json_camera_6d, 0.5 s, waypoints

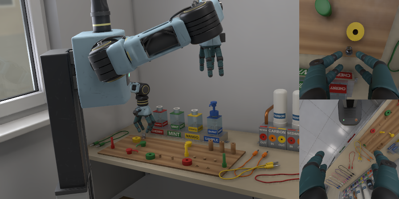R 213 -103 1298, 8 97 24, -8 -23 97, 112, tips 19 -66 131, 19 66 131, -19 66 131, -19 -66 131. L -25 159 2002, 8 97 23, -86 -5 50, 30, tips 19 23 131, 19 -23 131, -19 -23 131, -19 23 131. Base. Camera 1482, -8 -97 -24
{"right": {"position": [0.213, -0.103, 1.298], "rotation": [-0.993, 0.100, -0.059, -0.081, -0.229, 0.970], "gripper": 0.112, "thumb": [0.019, -0.066, 0.131], "index": [0.019, 0.066, 0.131], "middle": [-0.019, 0.066, 0.131], "ring": [-0.019, -0.066, 0.131]}, "left": {"position": [-0.025, 0.159, 2.002], "rotation": [-0.497, 0.237, -0.835, -0.864, -0.048, 0.501], "gripper": 0.030, "thumb": [0.019, 0.023, 0.131], "index": [0.019, -0.023, 0.131], "middle": [-0.019, -0.023, 0.131], "ring": [-0.019, 0.023, 0.131]}, "base": [0.000, 0.000, 0.000]}

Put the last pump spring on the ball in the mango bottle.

{"right": {"position": [0.214, -0.103, 1.298], "rotation": [-0.993, 0.098, -0.059, -0.080, -0.228, 0.970], "gripper": 0.112, "thumb": [0.019, -0.066, 0.131], "index": [0.019, 0.066, 0.131], "middle": [-0.019, 0.066, 0.131], "ring": [-0.019, -0.066, 0.131]}, "left": {"position": [-0.022, 0.178, 2.008], "rotation": [-0.496, 0.245, -0.833, -0.864, -0.050, 0.500], "gripper": 0.029, "thumb": [0.019, 0.020, 0.131], "index": [0.019, -0.021, 0.131], "middle": [-0.019, -0.020, 0.131], "ring": [-0.019, 0.021, 0.131]}, "base": [0.000, 0.000, 0.000]}
